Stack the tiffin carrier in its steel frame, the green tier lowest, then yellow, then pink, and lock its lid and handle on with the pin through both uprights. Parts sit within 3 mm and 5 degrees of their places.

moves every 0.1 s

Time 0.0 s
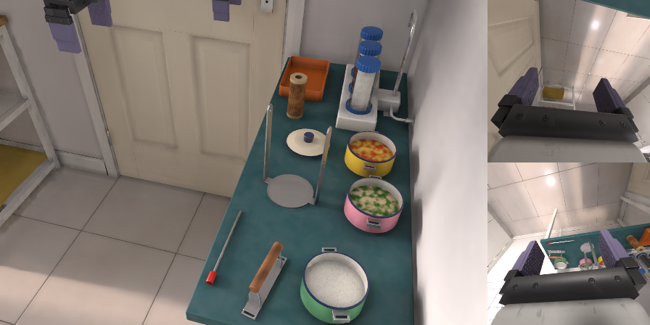C542 R433578419500600500526500597094e370559375 L490602507500600500475500403094e459586577

hold
hold
R500501500e499498500 L500501500e499498501
Re497495500 Le498496501
Re496492501 Le497493502
Re495491501 Le496491502
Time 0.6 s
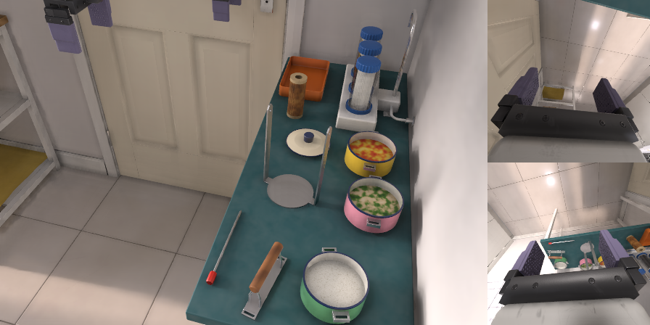C542 R433578419500600500526500597094e370558375 L490602507500600500475500403094e459584577

Re495489501 Le495489502
Re494487501 Le495488502
Re494486502 Le494486502
Re494485502 Le494485502
Re494485502 Le494485502
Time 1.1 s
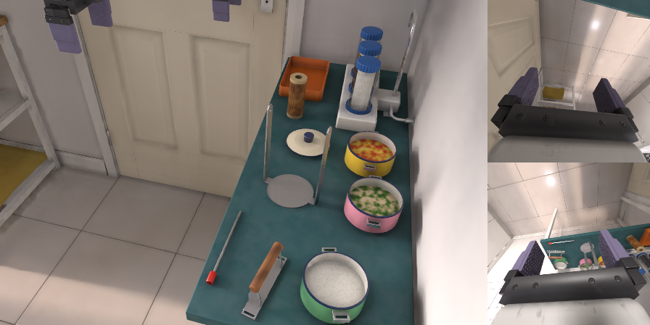C542 R433578419500600500526500597094e367551376 L490603507500600500475500403094e456578578

Re494485502 Le494485502
Re495485502 Le494484501
Re495484503 Le494484501
Re495485503 Le495484501
Re496487502 Le495486500
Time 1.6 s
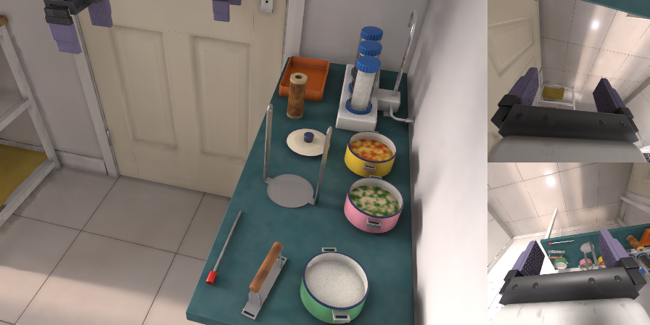C542 R433578419500600500526500597094e364543377 L490603507500600500475500403094e453569579

Re497489502 Le496488500
R500499500e498491502 L500499500e497490500
Re498493502 Le498491500
hold
hold
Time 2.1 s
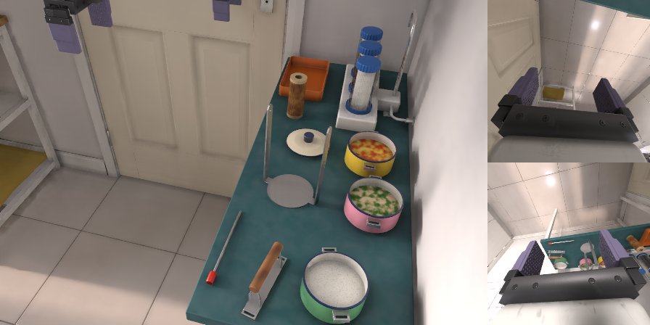C542 R433578419500600500526500597094e363539378 L490602507500600500475500403094e452564578

hold
hold
hold
hold
R501502500500496500500 L496500500500504500500
R502506499500492500500 L491500500500508500500
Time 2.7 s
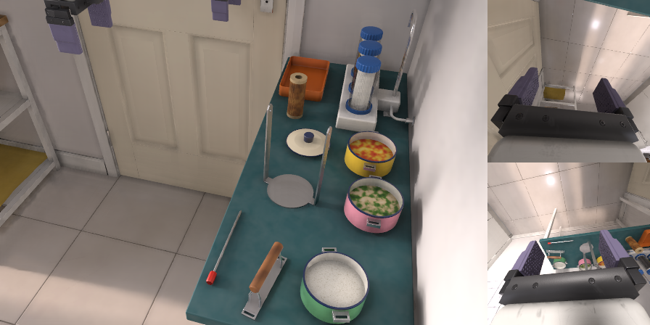C542 R433578419500600500524500597094e363539378 L490602507500600500473500404094e452565579

R503510497500487500500 L485500500500513500500
R504512496500483500500 L481500500500517500500
R505513496500481500500 L479500501500519500500
R505514497500481500500 L479500501500519500500
R505514496500481500500 L479500501500519500500
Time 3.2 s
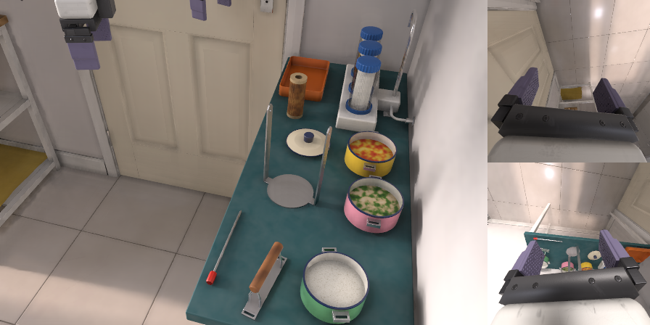C542 R436585418500600500491500600094e364540379 L479602507500600500443500418094e451565583

R505514496500481500500 L479500500500519500500
R505513496500482500500 L479500500500519500500
R505513497500482500500 L479500500501519501500
R506513497500481499500 L480499502501519500500
R507514498500481499500 L481499503500519500500
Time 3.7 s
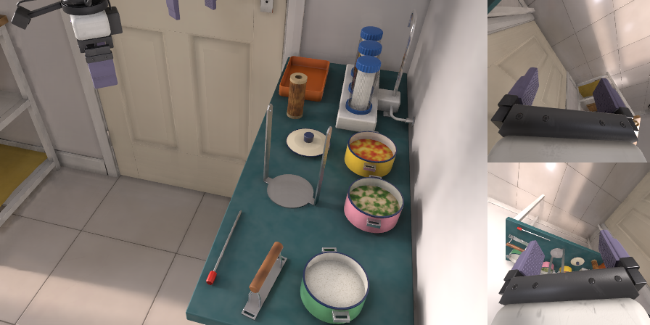C542 R437592415500600500461500592094e365540379 L468602506500600500421500439094e450565586

R507514498500481500500 L482499505500519500500
R508514501500482500500 L484499507501518500500
R508511502501485500500 L489498508501514499500
R503496507501507499500 L513499506500493500500
L519499506500489500500
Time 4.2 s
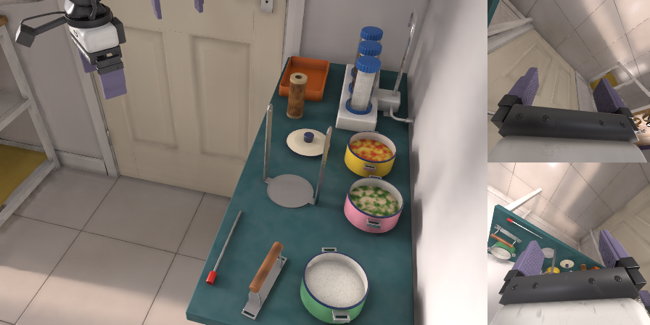C542 R438595413500600500448500585094e366541380 L460603505499600499409499459094e450565587

hold
R504501505500500500500
hold
L502499504e495505498
Le490509496
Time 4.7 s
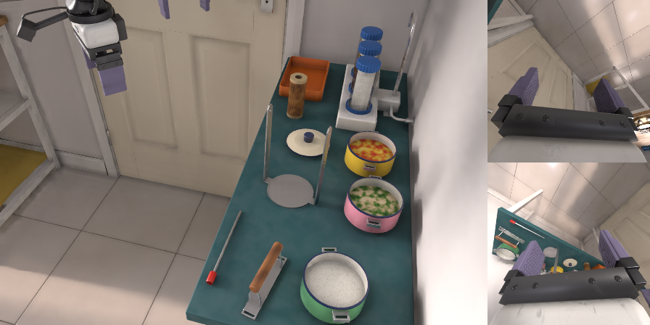C542 R439595414500600500448500586094e366541380 L464602505500600499413499452094e449566586

L500501503500500500500e487512496
Le489509497
L500500499
hold
hold
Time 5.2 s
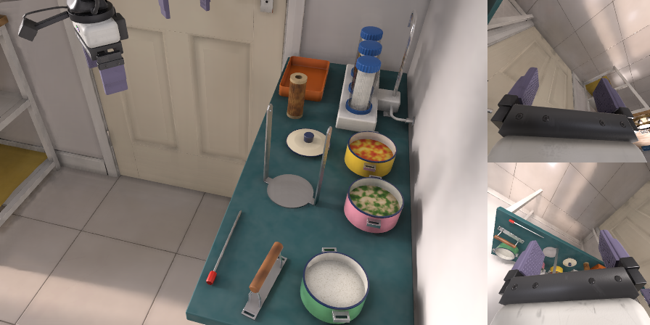C542 R439595415500600500448500586094e366541380 L464602506499600499412499452094e445570585

hold
B500500495
B500500481
B500500463
B500500449
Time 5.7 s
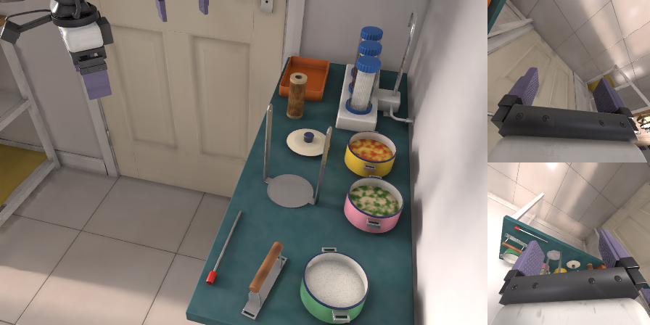C542 R432595410500600500454500589094e359541380 L463602499499600499409499458094e448570580

B500500447
B500500456
B500500473
B502500490
B508501498
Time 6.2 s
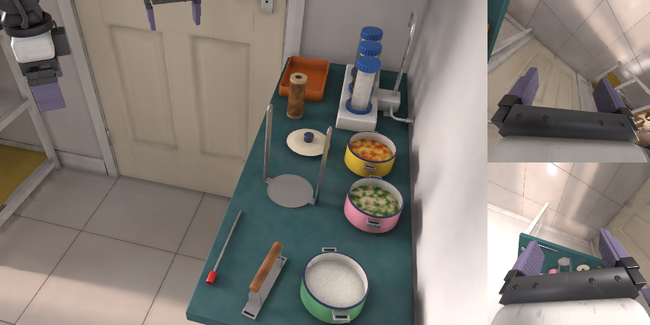C542 R419595403500600500465500594094e341541381 L460603488499600499405499468094e456570569

B517503498
B527505494
B536507492
B544509490
B551510488
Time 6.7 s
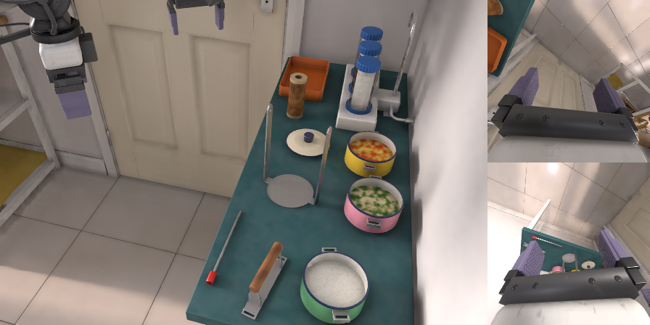C542 R433595397500600500467500594094e352541378 L476603481499600499404499470094e471570563

B557511486
B562513485
B566515484
B568516484
B570517484
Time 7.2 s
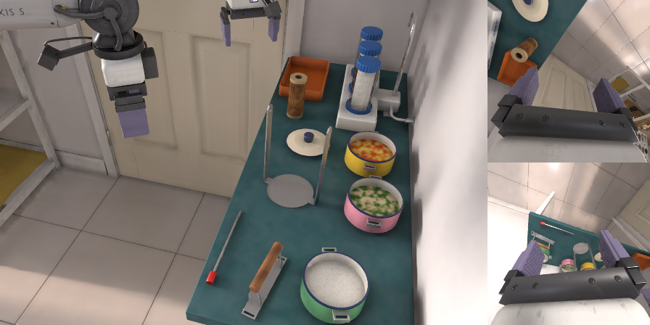C542 R457595386500600500472500596094e377541371 L504602468499600499403499475094e506570549

B571518483
B569519483
B567520484
B563519485
B559518486
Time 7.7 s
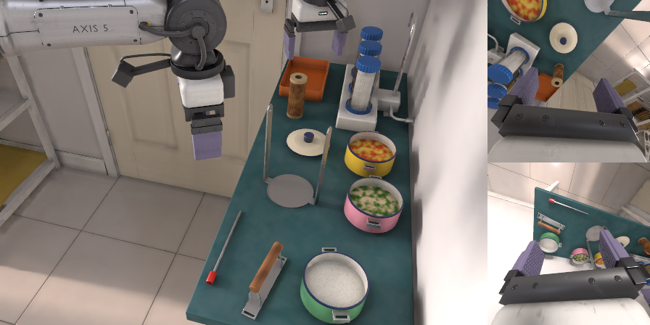C542 R488595373500600500478500598094e405541364 L540602452499600499402499482094e543570534

B553517487
B547516489
B539514491
B531511492
B523508494
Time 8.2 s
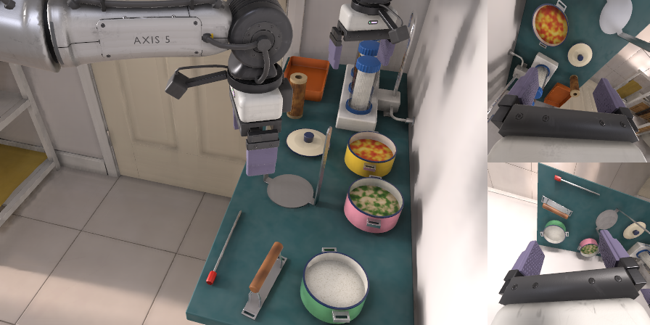C542 R505595366500600500481500598094e423541359 L560602443499600499401499485094e568570524

B514505496
hold
hold
hold
hold
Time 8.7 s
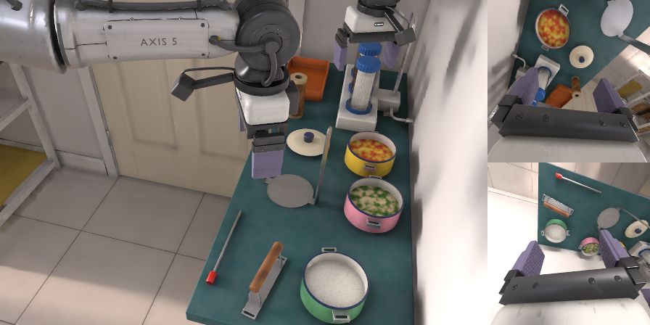C542 R506595366500600500482500598094e425541359 L561603442499600499401499486094e572570522

hold
hold
R500501500500499500460 L500501500500500500460
R502504499500497500460 L500504500500501500460
R504508497500493500460 L500510500500503500460
R507513495500488500500 L501519500500507500500
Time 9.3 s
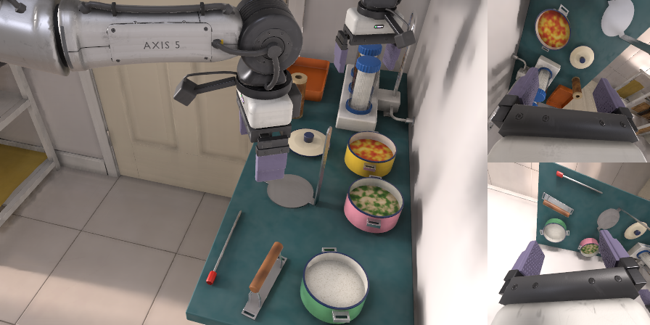C542 R507597365500600500477500597094e426542359 L562604442499600499401499487089e572570523

R509518493500483500500 L501527499500509500460
R510521492500481500460 L502537499500512500460
R510521491500480500460 L502544498500515500460
R510521491500480500460 L502549498500516499464
R511521492500481499466 L501549498500515499500
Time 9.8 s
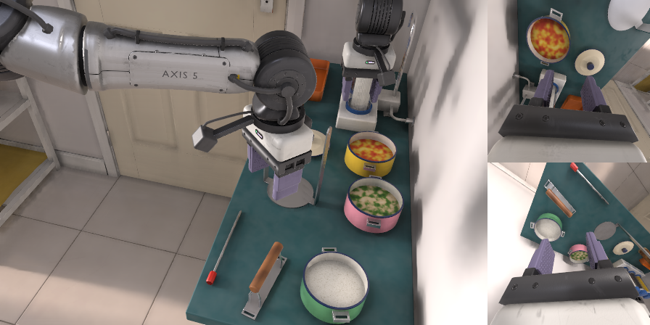C542 R512607361499600500446499584051e432545360 L563624441499600500401499510044e570571522

R511521492500481499500 L501546499500514500500
R510521492500481500500 L501540499500511500500
R510521492499480500500 L502531499500507500500
R511521492499480500500 L500523499499504500500
R510522492500481500500 L500515500
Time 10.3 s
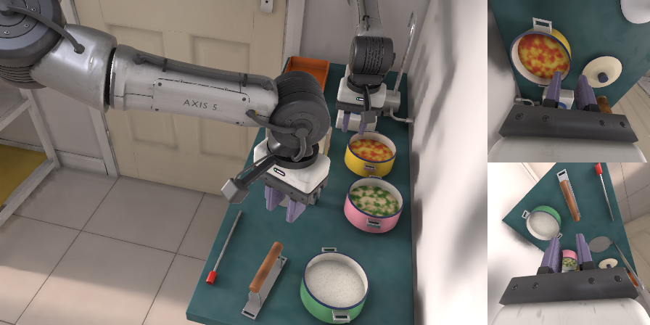C542 R518618357500600500420500560026e440549361 L563643441499600500404499527026e566573519

R510522492500481500500 L500509501
R510522492500481499500 L500504500
R511522492500480499500 L500502500
R510523492500480500500
R510523492499481500500
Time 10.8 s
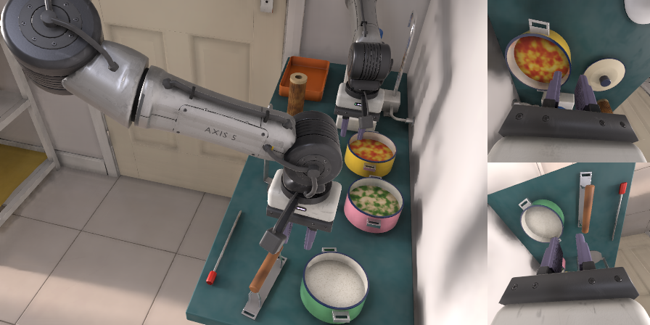C542 R523630352500600501404500529026e449553363 L563646441500600500404500527026e565574519

R511525492499481500500
R510526492500482500500
R508525494500486500500
R504521496500491500500
R501516499
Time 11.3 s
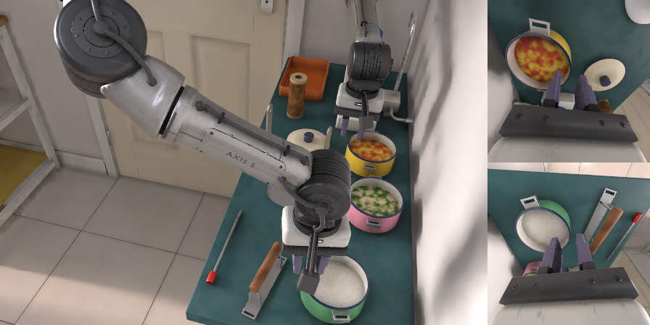C542 R528643349500600500400500502026e459557368 L563646441500600500404500527026e565574519

R500511500
R500506500499500499500
hold
R500501499500500500500
hold
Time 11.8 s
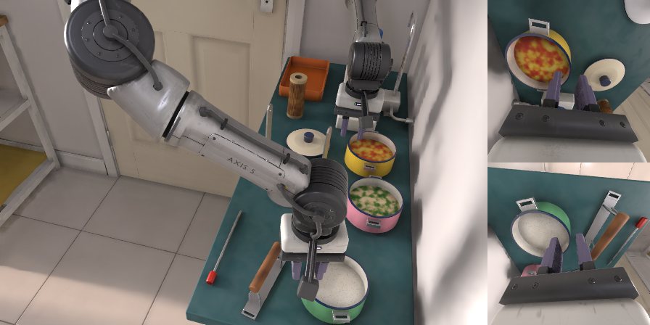C542 R527646349500600500400500501026e460558369 L563646441500600500404500527026e565574519

hold
R500499500
R500500500
R500503500
R500506501
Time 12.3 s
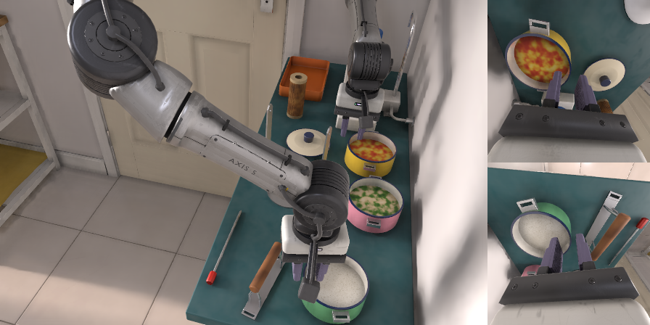C542 R528647349500600500400500501026e461558369 L563646441500600500404500527026e565574519

R500512501
R501517500500499500500
R501520501
R501519501
R500514500
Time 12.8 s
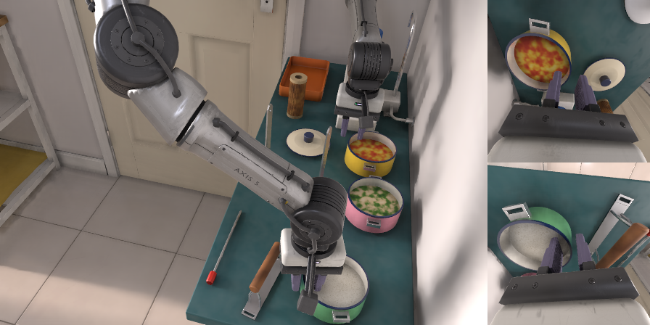C542 R528656349500600501400500500026e466562374 L563646441500600500404500527026e565574519

R500509499
hold
hold
hold
R500500500500500500474
hold
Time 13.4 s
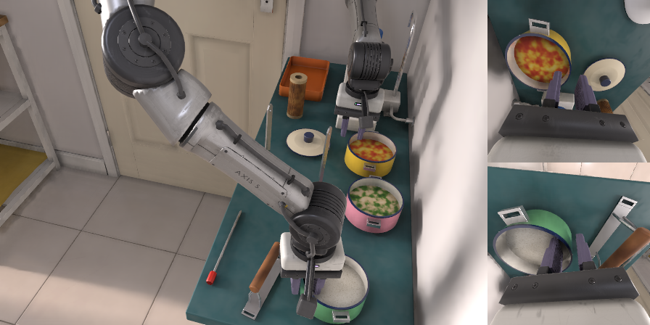C542 R528657349500600500400500500026e468562375 L563646441500600500404500527026e565574519

hold
hold
hold
hold
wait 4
R500495500
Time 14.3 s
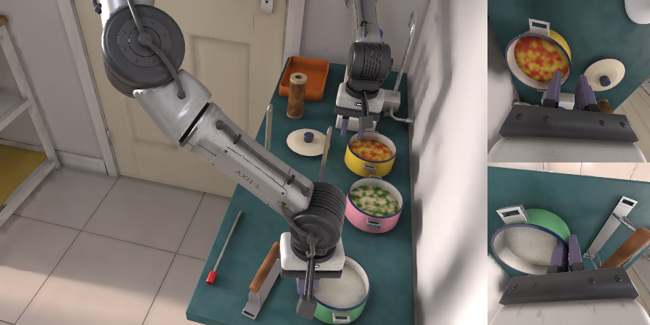C542 R528657349500600500400500500006e468562375 L563646441500600500404500527026e565574519

R500487500
R500474499
R500463499
R500452501500499499500
R500446505500497499500
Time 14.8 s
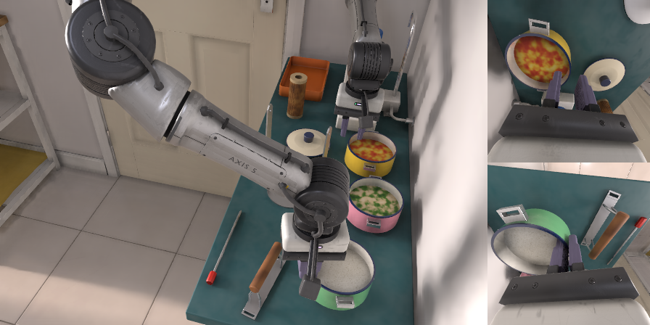C542 R528643349500600500400500500006e459557368 L563646441500600500404500527026e565574519

R499444511500494500500e477476478
R498446518501490500500e480476481
R497450526501486500500
R496455531501483499500
R495464535500481500500
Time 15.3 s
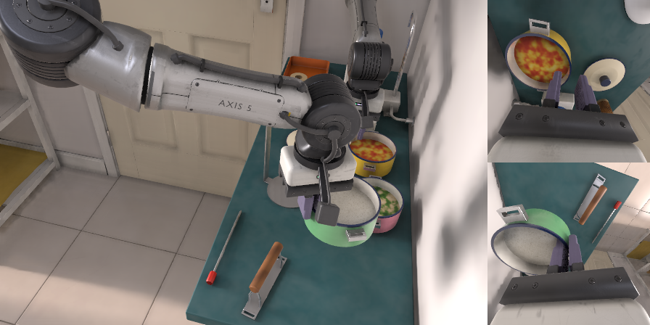C542 R526617360500600500402500480006e448546359 L563646441500600500404500527026e565574519

R495470537500480500500
R496474537501480500500
R496477537501480500500
R495479537501480500500
R495480537501480499500
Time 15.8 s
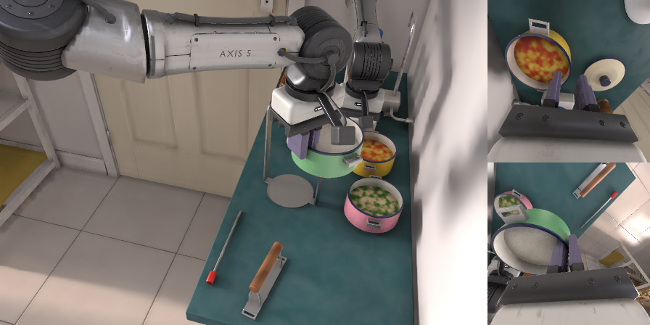C542 R523604379499600500415499447006e447543357 L563646441500600500404500527026e565574519

R496482536501480499500
R495486536500480500500
R496493536500481500500
R496502533501483500500
R497512526501486500500
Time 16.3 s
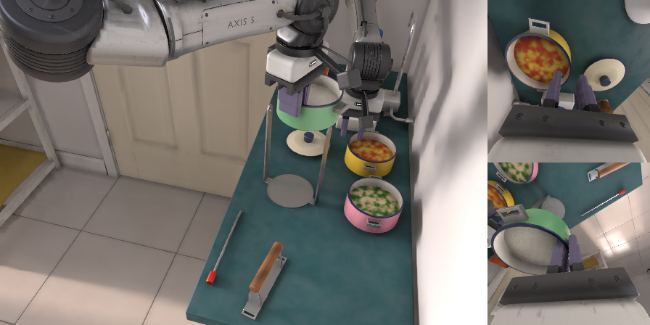C542 R521599397499600499438499421006e450544358 L563646441500600500404500527026e565574519

R497520518501490499500
R498525510501495499500
R499524504
R500518501
R501511500
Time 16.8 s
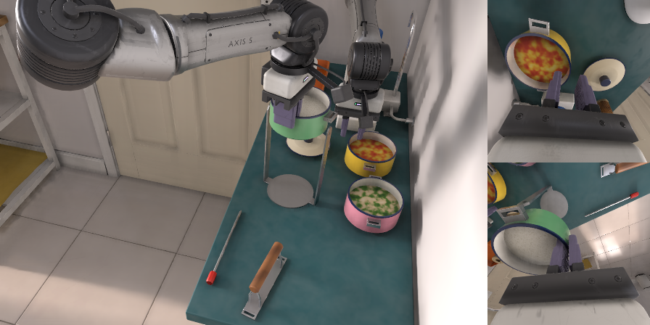C542 R520609402499600500446500416006e451549361 L563646441500600500404500527026e565574519

R501505500
hold
hold
R500499499
hold
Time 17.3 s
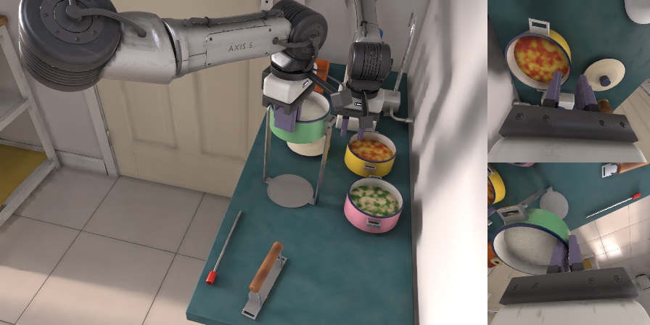C542 R520612402500600500446500416006e451550362 L563646441500600500404500527026e565574519

hold
R500499500
R500501501501499500500
R500503501
R500504501
R500504500
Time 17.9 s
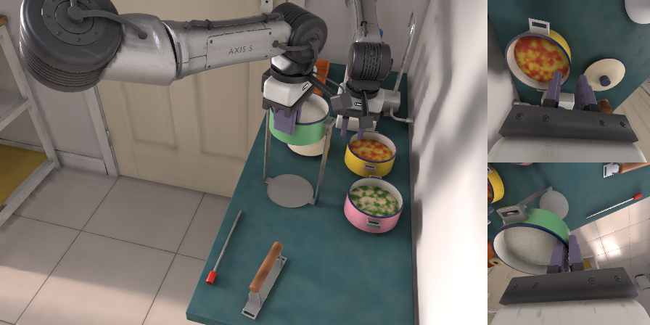C542 R520613403499600501447500415006e451550362 L563646441500600500404500527026e565574519

R500504500
R500504500
R500504500
R500504500
R500504500
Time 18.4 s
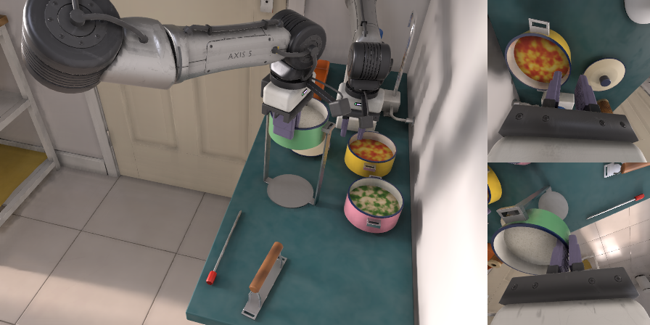C542 R520616402499600501447500415006e451551363 L563646441500600500404500527026e565574519

R500503500
hold
R500500500
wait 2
R500504500
R500511500
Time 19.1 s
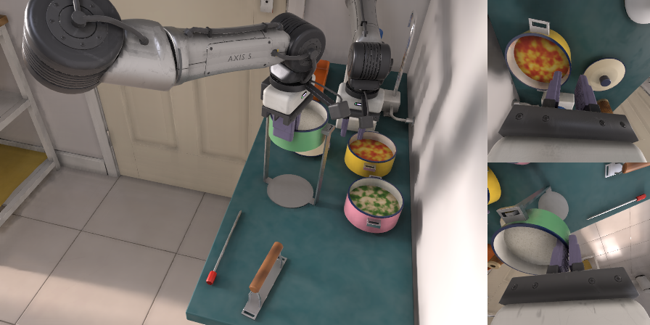C542 R520618402499600501447500415006e451552363 L563646441500600500404500527026e565574519

R500520500
R500527500
R500532500
R500534500500499499500
R500534500
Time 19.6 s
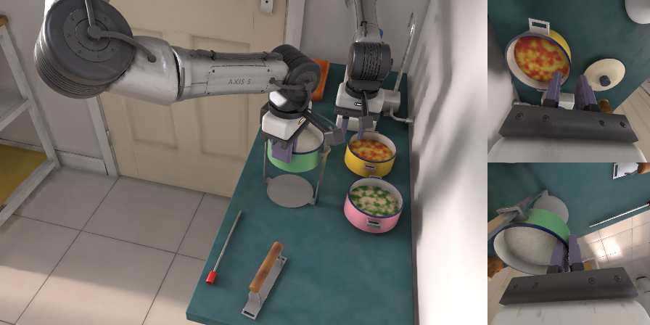C542 R520632402499600500447500415006e452557367 L563646441500600500404500527026e565574519

R500533500
R500533500 L500503500
R500532500 L500506500
R500528500 L499512500
R500523500 L499517500500499500500
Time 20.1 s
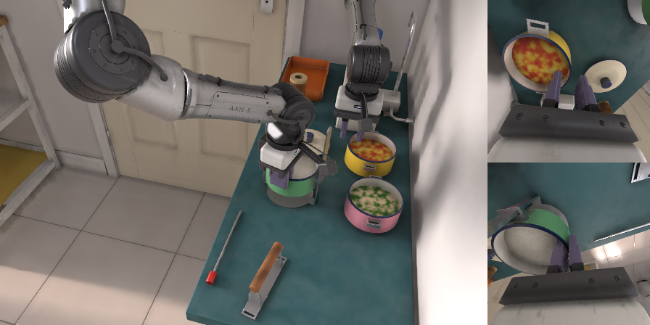C542 R520650403500600500447500415006e455564374 L563648441500600500404500527026e564574518

R500516500 L500520500
R500510500 L501519500
R501506500 L500514500
R501505499 L500509500
R500503500
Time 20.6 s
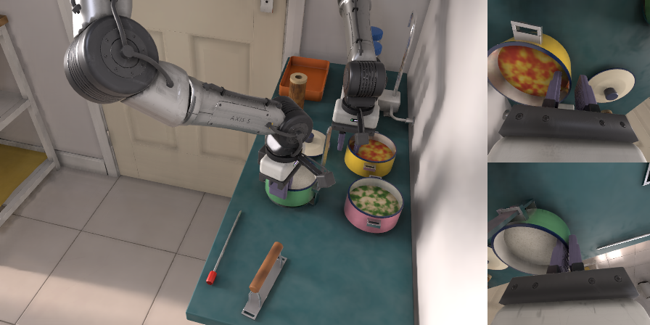C542 R520656402500600500447500415006e457566376 L563657441500600500404500526026e561576515

L500501500
hold
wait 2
R500501500500500500515 L500500500500500500474
R500501500500500500514
hold
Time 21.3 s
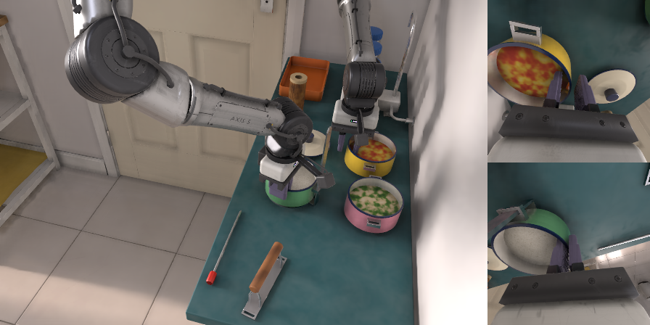C542 R520656403500600500447500415010e457566377 L563657441500600500404500526020e560576515

hold
hold
hold
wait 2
R500494499500500500506 L500494500
R500487499 L500487500
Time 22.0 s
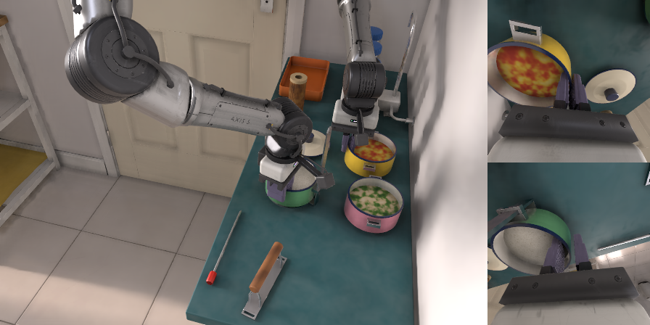C542 R520656403500600500447500415020e456566376 L563657441499600500404499526006e561576515

R501476499 L501475499500500499500
R501466500 L501463499
R501456500 L500452498500503499500e519490510
R500451500 L498447497500506500500e521488507
R500450500 L495448495500512500500e520487502
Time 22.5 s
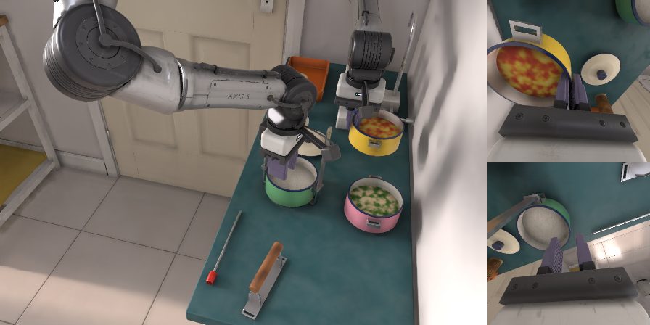C542 R520637403500600500447500415026e453559369 L562637441500600500405500530006e568572520

R500453499500501501500 L492453494500516500500
R503462497500503501500 L490461494500519500500
R506474493500506500500 L489468494500520500500
R512489487500511500500 L490474494500520500500
R516500481500516500500 L490478494500520500500
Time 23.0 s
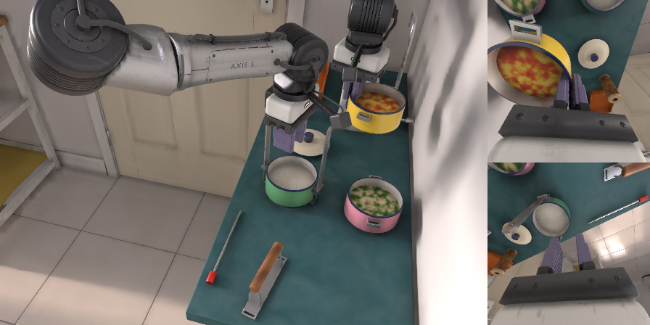C542 R522620401500600500442500418026e452553364 L558619438499600500417500556006e575566518

R520506478500518500500 L490480493500520500500
R521509477500519500500 L490481493500520499500
R521510477500519500500 L490484493500519499500
R520510477500519500500 L491485494500519500500
R521510477500519500500 L490486494500520500500
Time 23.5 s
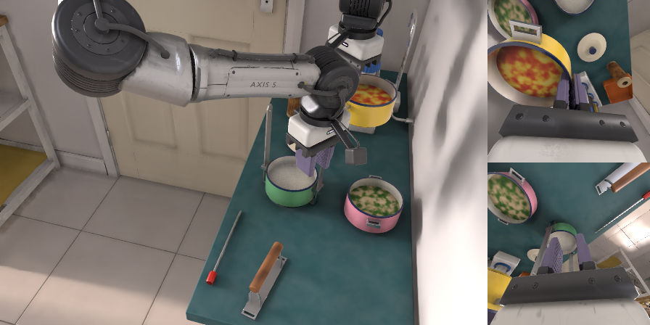C542 R533625388500600500417500445026e458555366 L552609435499600501445499584006e578562512

R521512477500519500500 L490486493499520500500
R521514477500518500500 L489488493499519500500
R520517477499518500500 L490489494499519500500
R519522478499518499500 L490489494499519500500
R517527481499516499500 L490489494500519500500
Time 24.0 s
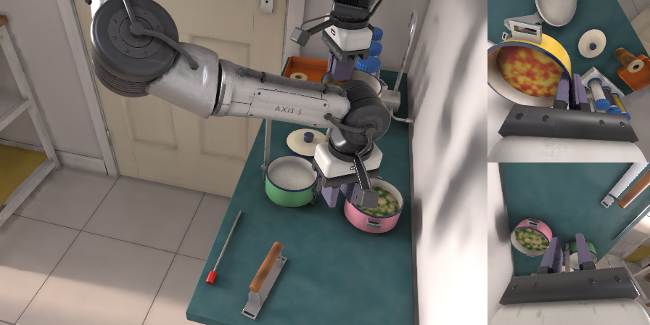C542 R543632377499600500404499472026e467558371 L547604432499600500475499597006e580557506

R512528487500511500500 L490490494500520500500
R507524492500506500500 L490491494499520500500
R503517497 L490492494499519500500
R501511499499501500500 L489493493499519500500
R500505499 L490494493499520500500
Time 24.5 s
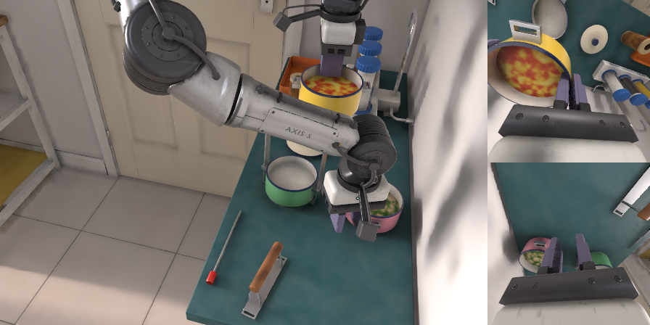C542 R547644372500600500401500486026e474562377 L541599428499600501514499599006e581553500

R500502500 L491496494499520500500
R500501500 L490499494500519500500
L490503494500519500500
L491511494499518500500
L492518495499516500500
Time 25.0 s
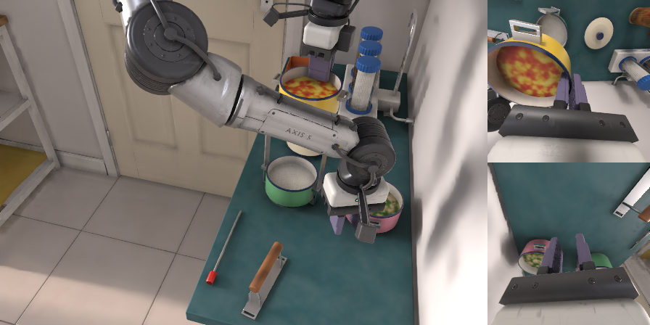C542 R547645372500600500401500487026e475562377 L536601425500600501547500588006e580551494

L494523497500510500500
L497523498499505501500
L499518499
L501511500
L500505500
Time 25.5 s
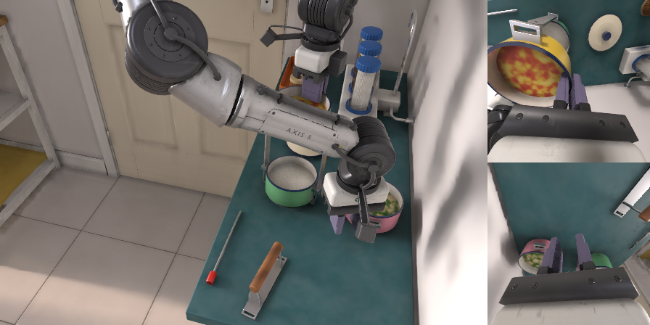C542 R547645372500600500401500487026e475562377 L535611424500600500556500583006e577554493

hold
hold
hold
L500500500
L500502500500499500500
L499504501
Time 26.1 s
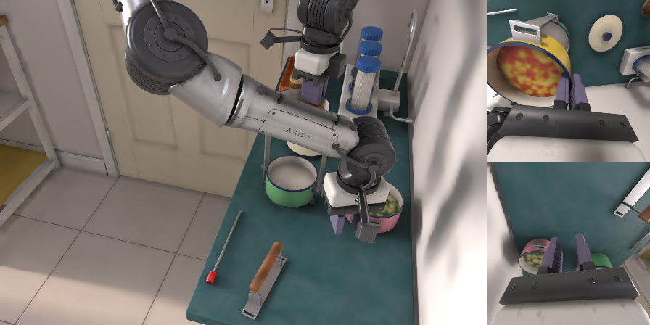C542 R547645372500600500401500487026e475562377 L535612425500600500556500583006e577554494

L499504501500498500500
L500504501
L500503500
L500504500
L500504500499500501500
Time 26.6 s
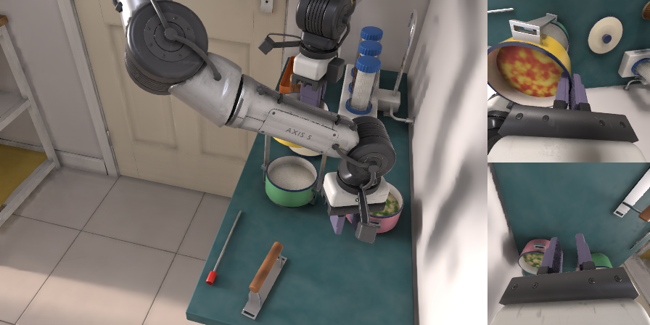C542 R547645372500600500401500487026e475562377 L534615425500600501554499584006e576555494

L500504500
L500504500
hold
L500501500
L500500500
